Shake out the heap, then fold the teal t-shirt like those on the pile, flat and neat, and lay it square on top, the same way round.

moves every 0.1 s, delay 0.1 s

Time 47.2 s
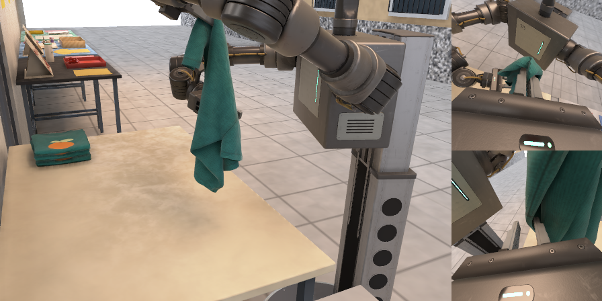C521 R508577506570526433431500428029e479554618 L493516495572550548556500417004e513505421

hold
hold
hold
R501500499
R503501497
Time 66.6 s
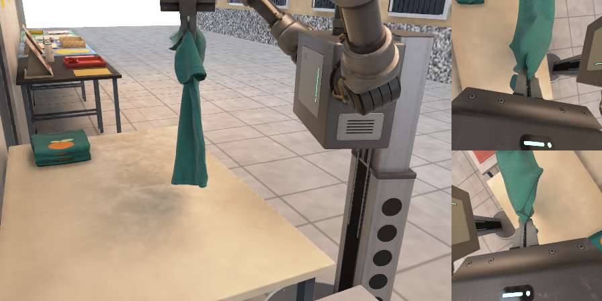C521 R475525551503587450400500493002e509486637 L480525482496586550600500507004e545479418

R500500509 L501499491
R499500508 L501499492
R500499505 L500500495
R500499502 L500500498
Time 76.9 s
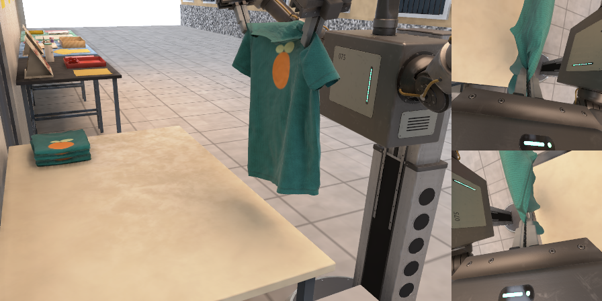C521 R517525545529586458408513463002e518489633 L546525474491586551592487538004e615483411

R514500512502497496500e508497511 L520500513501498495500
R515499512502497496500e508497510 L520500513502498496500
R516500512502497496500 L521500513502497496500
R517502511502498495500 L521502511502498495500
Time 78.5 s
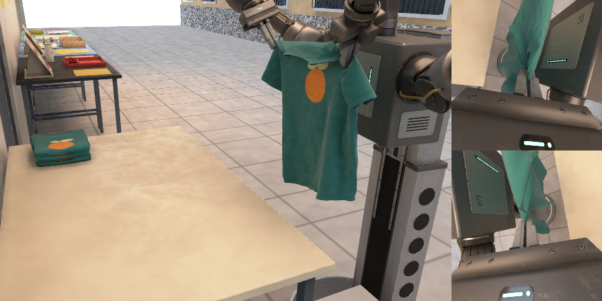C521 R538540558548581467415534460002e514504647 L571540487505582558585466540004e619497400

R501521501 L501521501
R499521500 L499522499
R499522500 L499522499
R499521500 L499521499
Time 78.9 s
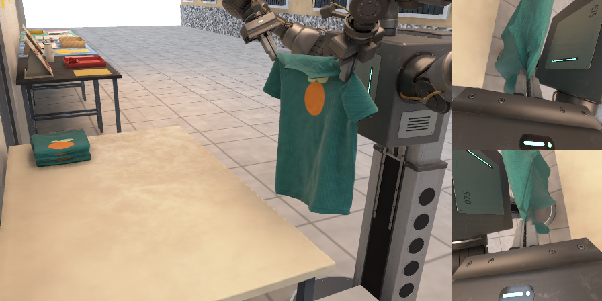C521 R539548558548581467415534461002e512509647 L571549487505582558585466540004e616500398

R500521500 L500521500
R499521500 L500521500
R499521500 L500521499
R498518500 L498517499
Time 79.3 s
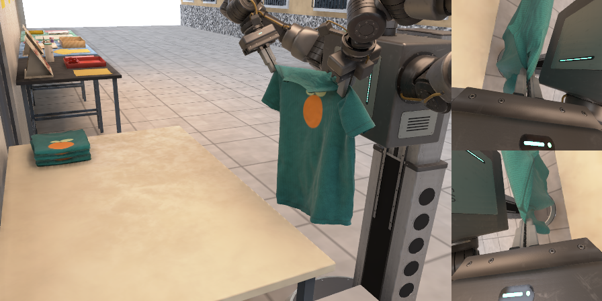C521 R538557558548581467415534461002e509513647 L571557488505582558585466540004e614502397

R498515500 L498515500e495498501
R498513500 L498513500e504478512
R498512499 L500513503500502499500e508453530
R499510500 L501512504500503498500e508435548
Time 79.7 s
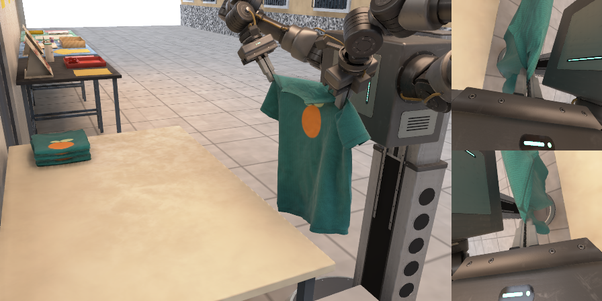C521 R538564558548581467415534461002e508516647 L570564487506581558585466539004e614494402

R499508501 L499508499500500499500e510430562
R498507501 L495505494500497501500e509448553
R498507500 L496504494e502474530
R499507498 L498507496e494491513
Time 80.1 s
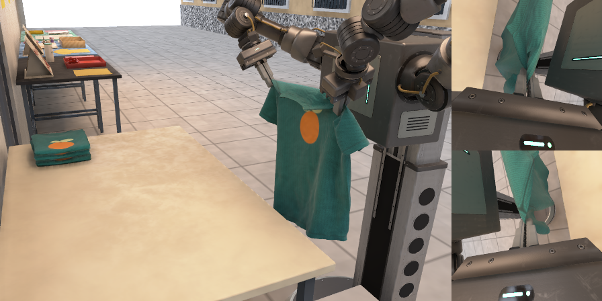C521 R537567558548581467415534460002e507518647 L569567487506582557586466539004e616473422

R498512497 L499506496e494497505
R497518498 L499503498
R497516500
hold
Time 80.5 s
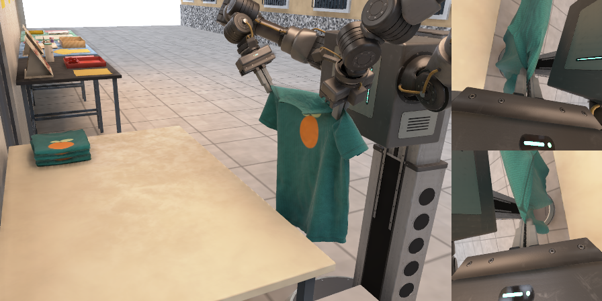C521 R536573557548581467415534460002e506521646 L569569486506581558585466539004e615472423

hold
hold
hold
hold
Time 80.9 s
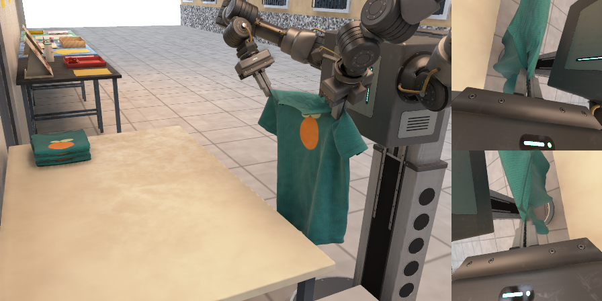C521 R536574557548581467415534461002e506521646 L569569486506582558585466539004e615472423

hold
hold
hold
hold
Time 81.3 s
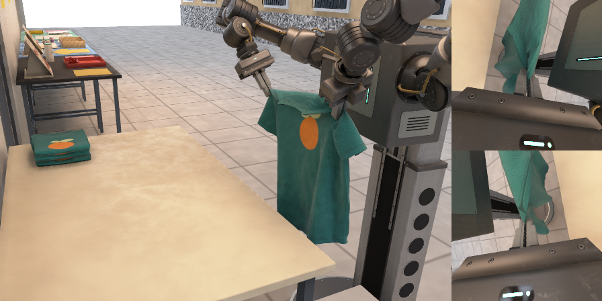C521 R536574557548581467415534461002e506521646 L569569486506582558585466539004e615472423

hold
hold
hold
hold
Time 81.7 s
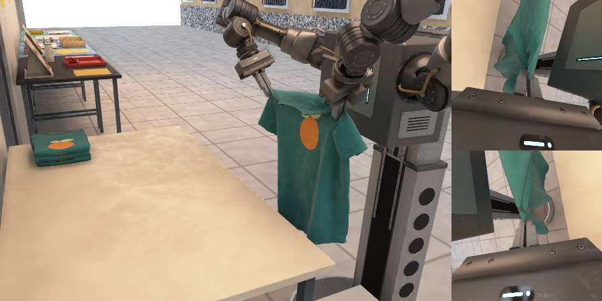C521 R536574557548581467415534461002e506521646 L569569486506581558585466539004e615472423

hold
hold
hold
R500500500
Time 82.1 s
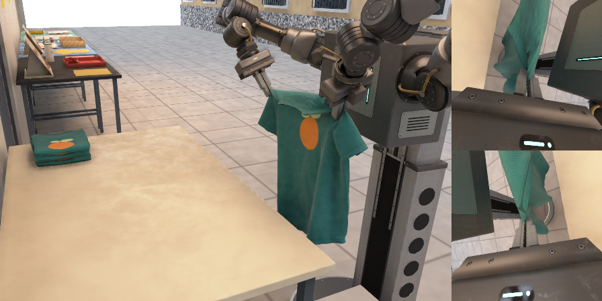C521 R536574557548581467415534461002e506521646 L569569486506581558585466539004e615472423

hold
hold
hold
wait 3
R493503497500500501500 L493506497499500501500e493507493
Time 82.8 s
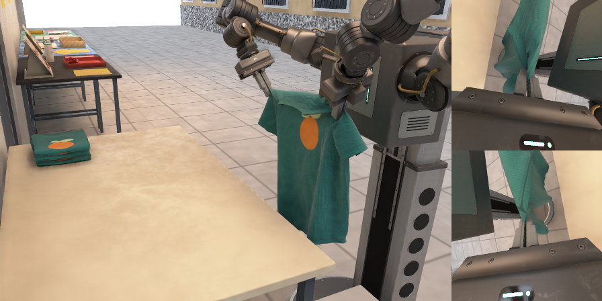C521 R536574557548581467415534461002e506521646 L569569486506581558585466539004e615472423

R486507494499500502500 L486512493499500502500e486514486
R481510492499500503500 L482516491499499503500e483518483
R480510492499500503500 L481516490499499503500e483518483
R482509493499500503500 L481515491e483519484
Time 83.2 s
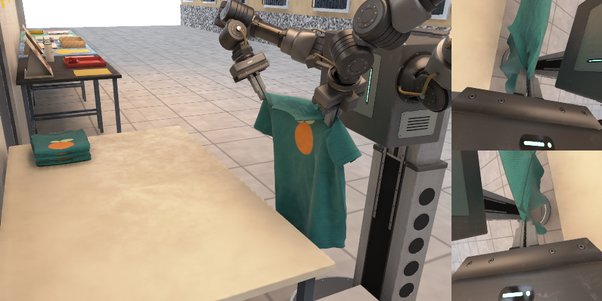C521 R529577554545583466414531460002e504521643 L562574483503582556586470540004e609479417

R483509493499500503500 L482514492499500503500e484520485
R482509493498500503500 L483515492498500503500e485520486
R482509493498500503500 L483515492498500503500e486520487
R483512493 L482516492499499503500e486521487
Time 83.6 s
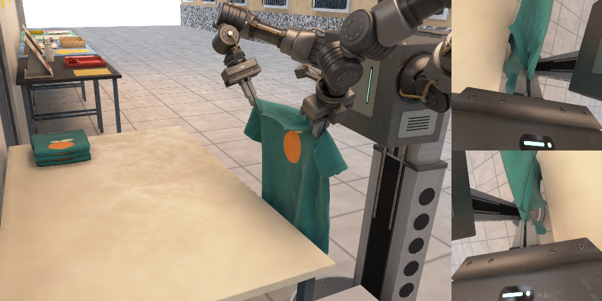C521 R522581551542583464413526459002e502523640 L555581480500584555588474540004e602487411

R484514492499500502500 L483515492e487522487
R484515492498501502500 L484515492500499503500e488523487
R484516493498501502500 L484515493500500503500e489522488
R484516493498500502500 L484516493500500503500e488518492
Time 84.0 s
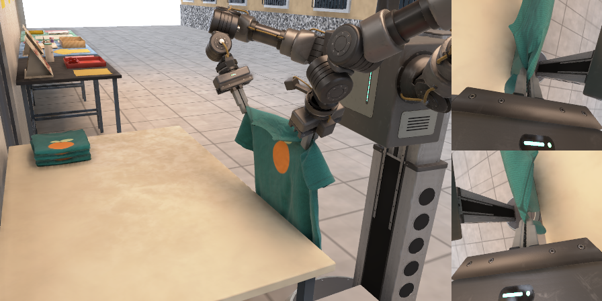C521 R516587548540584462412523459002e500526637 L548587477496584555588477541004e597496406

R484516493498500502500 L484516493500500502500e488513496
R483515493498500503500 L484516492499499503500e489510498
R483515493498500503500 L484516493499499503500
R484515493498500502500 L484515493500499503500
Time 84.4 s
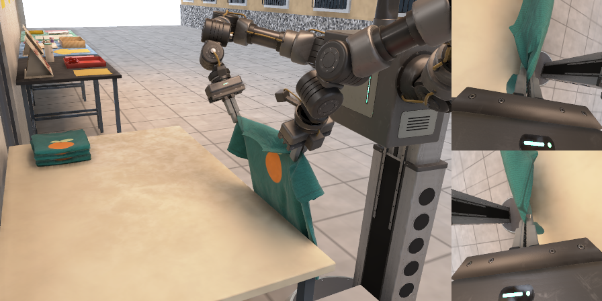C521 R509593545537584460411519458002e498529634 L542593474493584554589480541004e592501405

R484516493498501502500 L484515493500500503500
R483515492498501502500 L483515492500500503500
R482515492498500502500 L482515492500499503500
R482515492497500502500 L482514492500499503500
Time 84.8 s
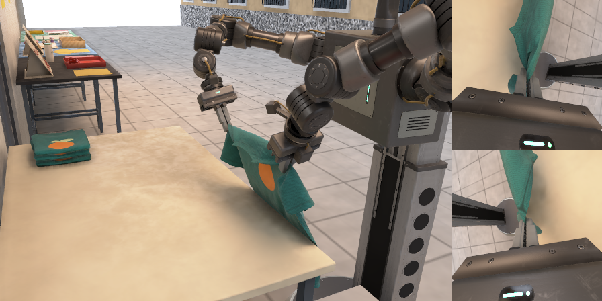C521 R502600542535583458411517458002e496533631 L535600471490583554590484541004e587505405

R482514492 L482514491500499503500
R483514492498501502500 L482514491500500503500
R482514492498501502500 L482514492500500503500
R482514492497500502500 L482514492500500503500
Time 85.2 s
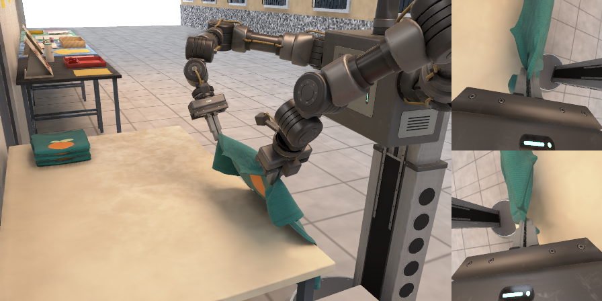C521 R495606538533583455410513459002e495537628 L527606468487583555590487541004e583510405

R482514491497500502500 L481514492500499503500
R482514492497500502500 L482514492501499503500
R483514493498500502500 L483513492501499503500
R489508495 L489508495
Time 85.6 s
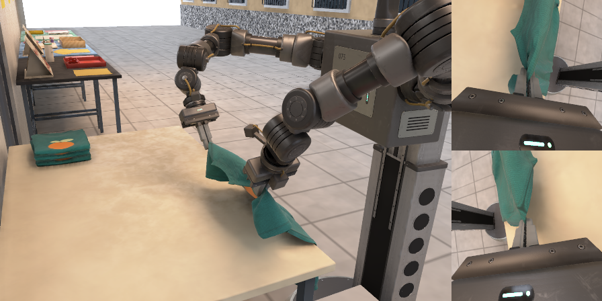C521 R487612535531582452410510458002e494541624 L520612464484582555590490542004e579515405

hold
L500500500499500501500
hold
hold
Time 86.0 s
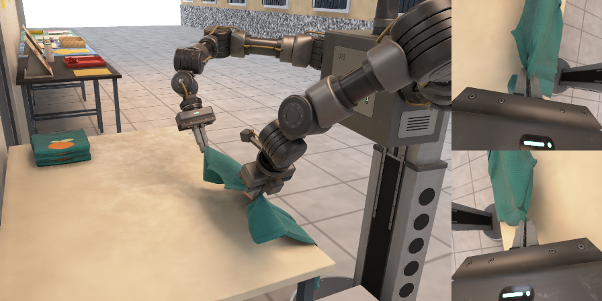C521 R487612534531582451410509458002e493541623 L519612464482582555590491542004e578516405

hold
hold
R500500500
hold
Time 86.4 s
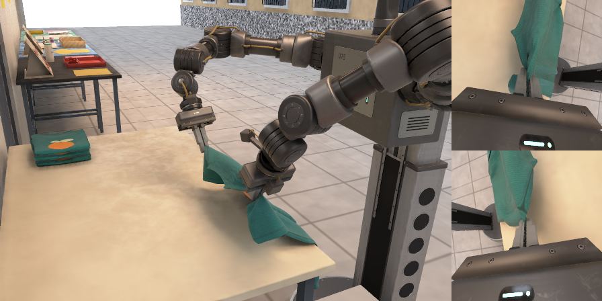C521 R486612534531582451410509458002e493541623 L519613464483582555590491542004e578516405

hold
L500500499
hold
hold
hold
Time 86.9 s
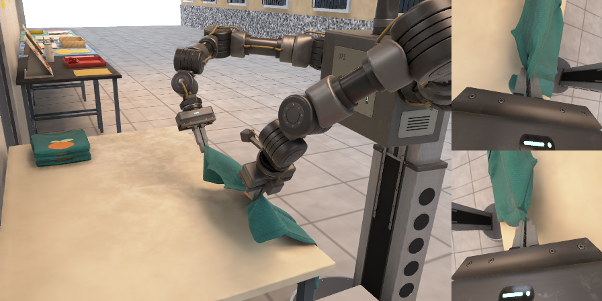C521 R486612534531582451410509458002e493541623 L519613464483582555590491542004e578516405

hold
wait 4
B501500500
B510500500
B525500500
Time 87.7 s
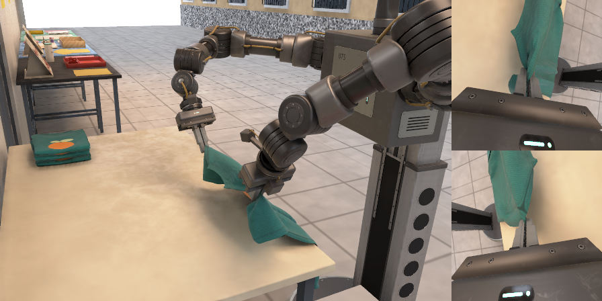C521 R486612534531582451410509458002e492541623 L518612464482582555590492542004e577516404

L497501499 B540500500
B551500500
B555500501
B552500501
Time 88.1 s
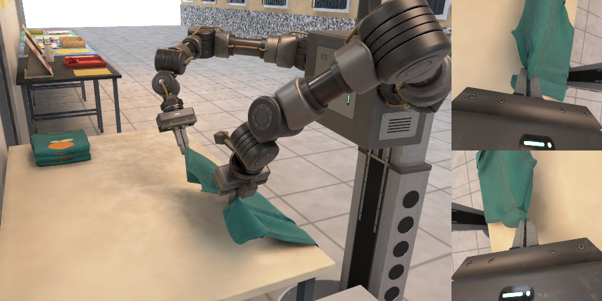C521 R466613527531582452410510458002e473541616 L498613457483582555590491542004e558516398

B544500501
B530500500
B514500500
hold
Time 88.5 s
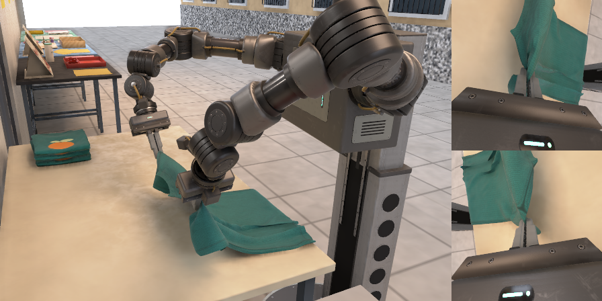C521 R452613523531582452410510458002e460541612 L485613452483582555590491542004e545516394

hold
hold
hold
hold
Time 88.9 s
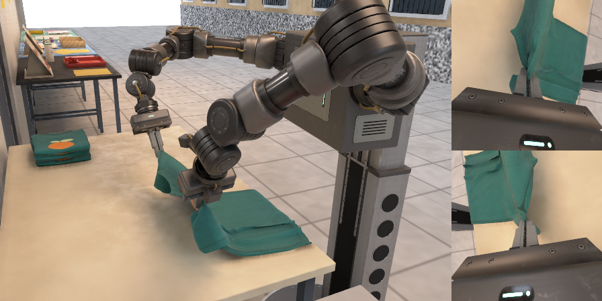C521 R454612523531582451410509458002e460541612 L486612453482582555590491542004e545516394

hold
hold
hold
hold
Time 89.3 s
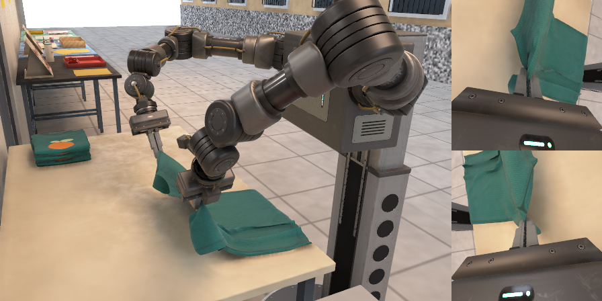C521 R454612523531582452410509458002e460541612 L486612453482582555590491542004e545516394

hold
hold
hold
hold
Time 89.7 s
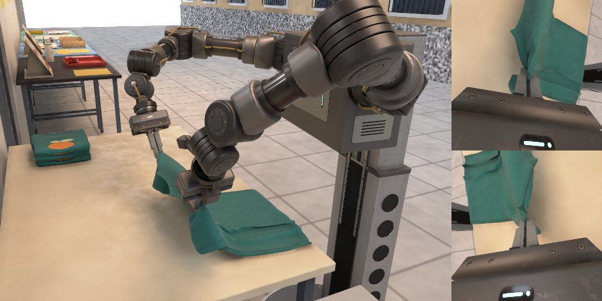C521 R453612523531582452410509458002e460541612 L486612453482582555590491542004e545516394

hold
hold
hold
hold
L500499500
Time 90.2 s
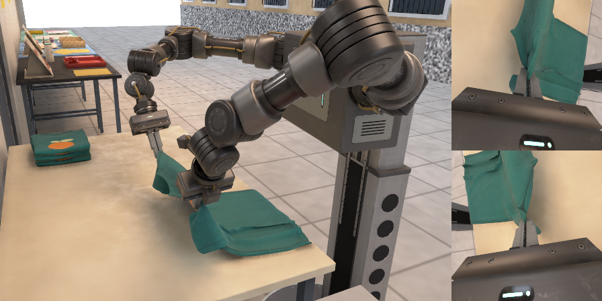C521 R453612523531582452410509458002e460541612 L486612453482582555590491542004e545516394

R500499500
Re500502501 L500499500e503501500
R500499500e501504501 Le504503500
Re501505502 Le506505500
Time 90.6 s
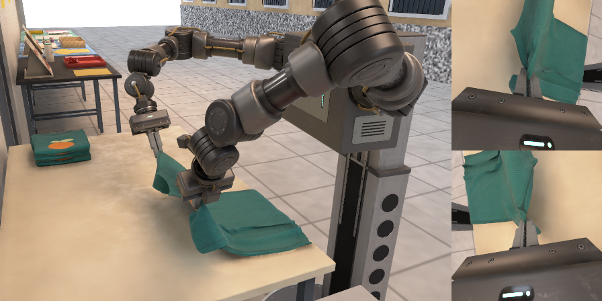C521 R453612523531582452410509458002e460542612 L486613453482582555590491542004e546516394

Re501505501 L500498500e507505500
Re501507501 Le507506501
Re502507501 Le508507501
Re502508501 Le508508501
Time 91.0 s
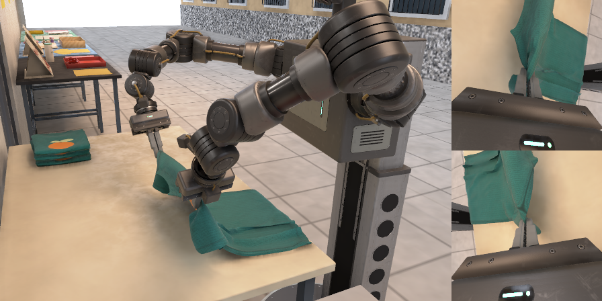C521 R453612523531582451410509458002e461545613 L486612453482582555590491542004e548519394

Re502509501 Le509509501
Re502509501 Le509509501
Re502509501 Le509510502
Re503509500 Le509510502
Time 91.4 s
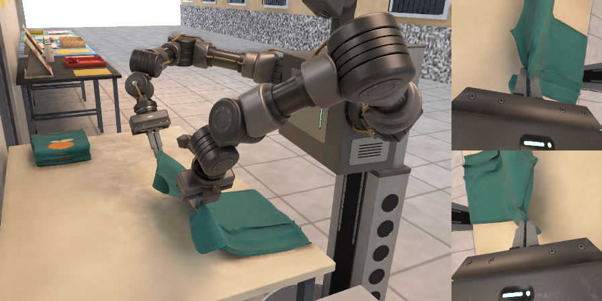C521 R453612523531582452410509458002e462548613 L486612453482582555590491542004e552522395

Re503509500 Le509511502
Re503509500 Le509511502
Re503510500 Le509511502
Re503509499 Le508511502
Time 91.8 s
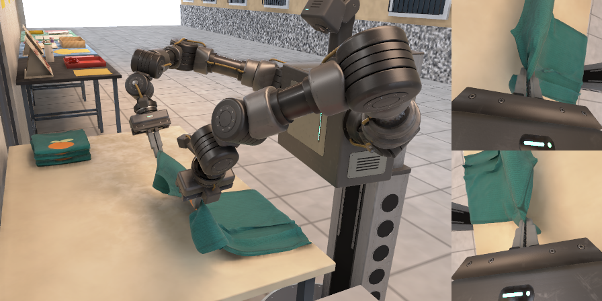C521 R453612523531582451410509458002e463552613 L486612453482582555590491542004e556527396

Re503508499 Le507510502
Re502506499 L500500500e505508502
Re502506499 Le504507502
R500501500
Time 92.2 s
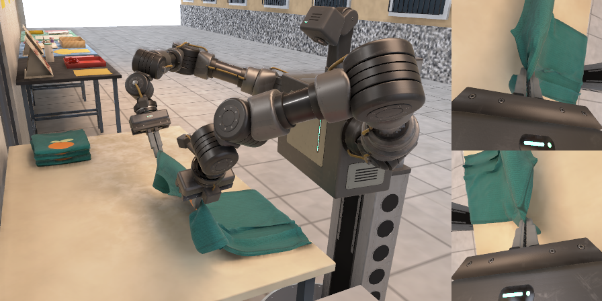C521 R453612523531582451410509458002e464555613 L486612453482582555590491542004e558531397

Re501503500 L501501500e503504501
Le502503500
hold
hold
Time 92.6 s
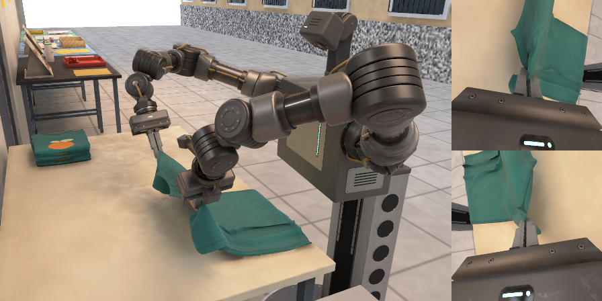C521 R453612523531582452410509458002e464556612 L486612453482582555590491542004e559532397

hold
hold
hold
R495505499504500506500 L497504498493500501500e494496507
R490509497508500512500 L494509496486500501500e487492513
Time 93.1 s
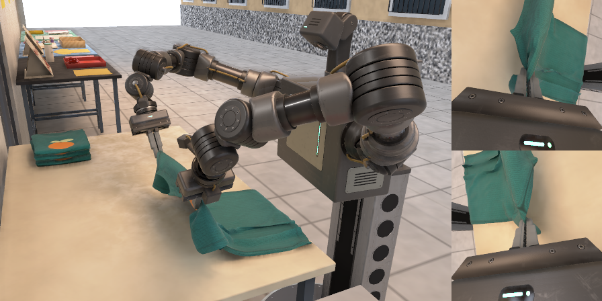C521 R453613523529583453410508458002e464555612 L486613452482583552590493543004e558531398

R487511496511500515500 L492511495482501502500e482491517
R486511496510500515500 L493512495482501502500e482493516
R487514495508500511500 L493513495486500501500e483501510
R488516495505500508500 L493515496490499501500e485508504
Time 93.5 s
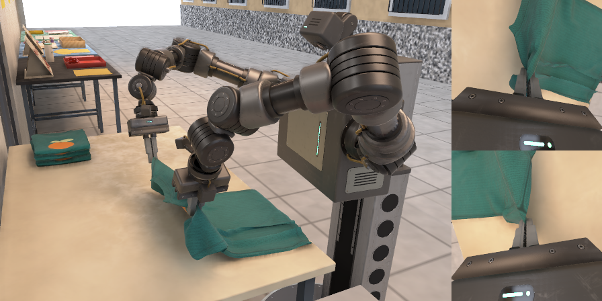C521 R448618521512593465409496458002e464550603 L483618451481593532591504542004e551529403

R488517495504501506500 L493517496493499501500e486510501
R488516495503501505500 L493517496494500502500e487512500
R489516496503500505500 L494516497494500502500e487515498
R490516497503500505500 L494515497495500501500e488517497
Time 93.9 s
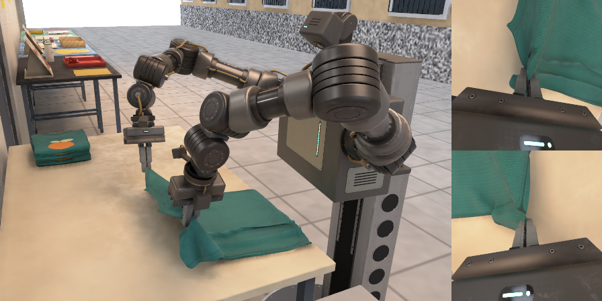C521 R443625519505595469410492458002e463552597 L480625449479595523590509542004e545534403

R493510497 L496510498497500501500e492511499
Le497504500
R500499500500500501500
R501499501
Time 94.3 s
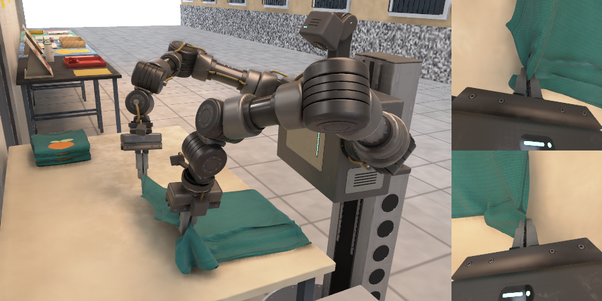C521 R441627518503596471410490458002e463552595 L479627449479595521590511541004e543537403

hold
hold
hold
hold
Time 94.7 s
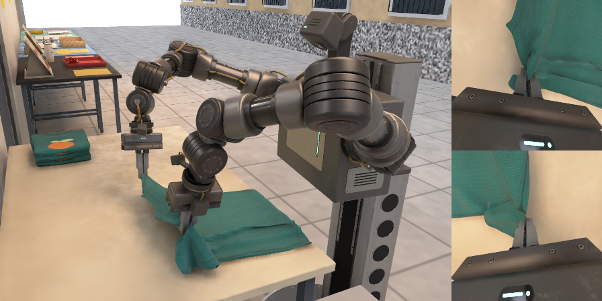C521 R441627518502596471410489458002e463552595 L479627449479595521590511541004e543537403

hold
hold
hold
hold
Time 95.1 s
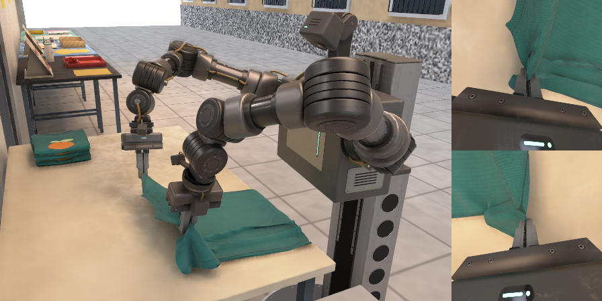C521 R441627518502596471410489458002e463552595 L479627449479595521590511541004e543537403

hold
hold
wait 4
R496503498499500501500 L497503498499500501500
R492506496499500503500 L494506496498499502500e495507499
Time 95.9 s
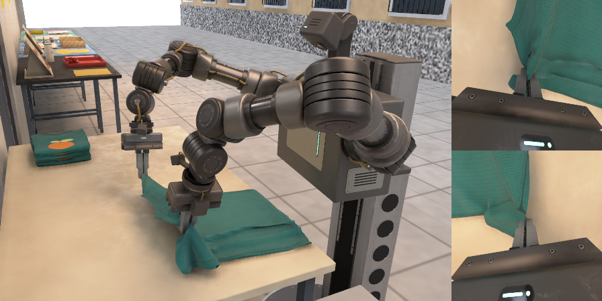C521 R441627518502596471410489458002e463553595 L479627449479595521590511541004e543537403

R489508496499500504500 L492509496497499502500e494509498
R489508496500500504500 L492509495497500503500e495509498
R489508495500500503500 L492508496498500503500e496508499
R490508495499501503500 L493508496498500503500e496508498
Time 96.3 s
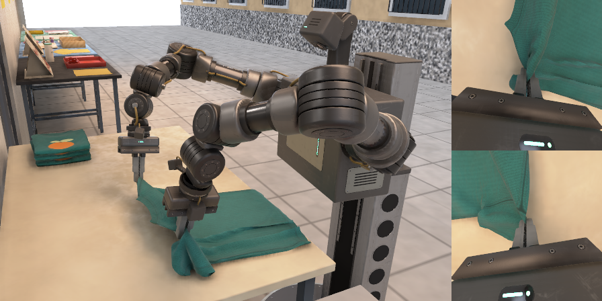C521 R437631516498595470410485458002e462555593 L476631447476595518590515541004e541541402

R492511497 L495510497
R495514499 L497513499
R497515499500500501500 L499515500
R497515499 L500515499
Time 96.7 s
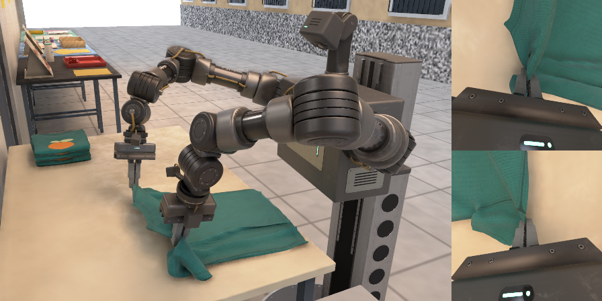C521 R434635515496595469410483459002e461558592 L474635446474595516589517541004e539544402

R498514499 L501514499
R499513500 L500512500
R500512500 L500512501e497511497
R500511500 L500511500
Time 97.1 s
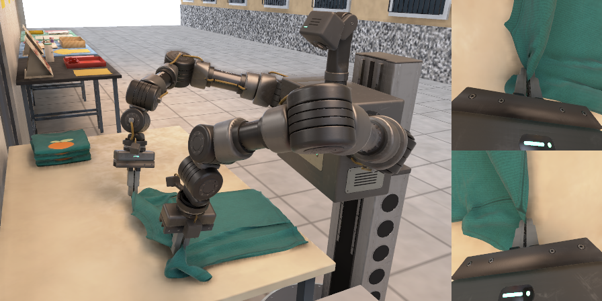C521 R433641515495595469410482459002e460562591 L474641446474595517589517541004e537548401

L500507499
R500502500
hold
hold
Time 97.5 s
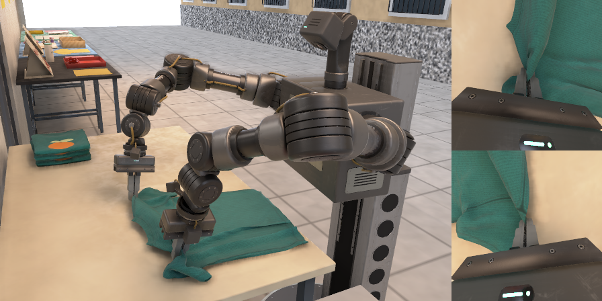C521 R433643515495595469410482459002e460563591 L474643446474595517589517541004e537549401

hold
R500500500500500500540 L500501500500500500540
R500500500500500500540
R500500500500500500540
R500500500500500500539
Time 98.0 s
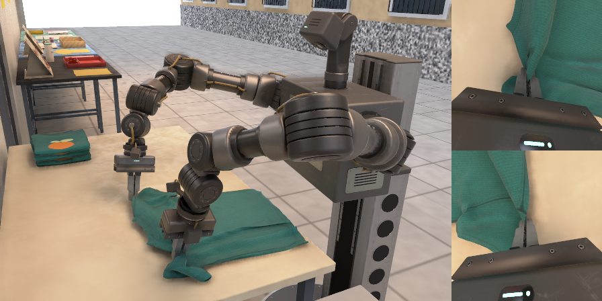C521 R433643515495595469410482459014e460563591 L474643446474595517589517541013e537550401

hold
hold
hold
hold
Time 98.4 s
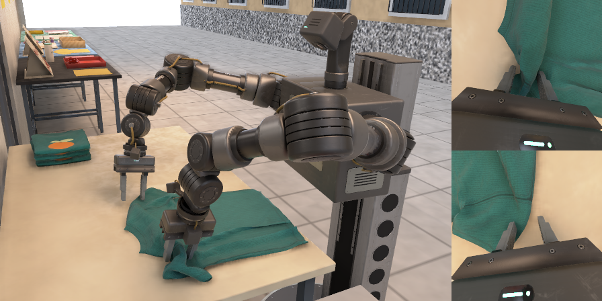C521 R433644515495595469410482459045e460563591 L474644446474595517589517541044e537550401

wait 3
L500499501
hold
hold
L501500500
hold
R500499500
R500496500e500496500 L500496500e500497500
